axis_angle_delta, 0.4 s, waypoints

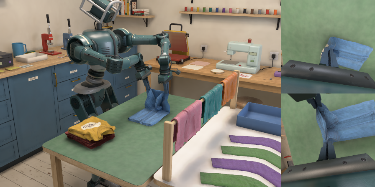R 376 63 936, 33 13 -93, 3 -99 -13, 4. L 509 75 932, 5 14 -99, 2 -99 -14, 5. Base. Camera 1331 -1490 1534, -52 79 -33, 84 55 0

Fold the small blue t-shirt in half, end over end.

right position: 0.0 0.0 0.0; gripper: 0.6
left position: 0.0 0.1 0.0; gripper: 0.0
base: 0.2 -6.4 0.0
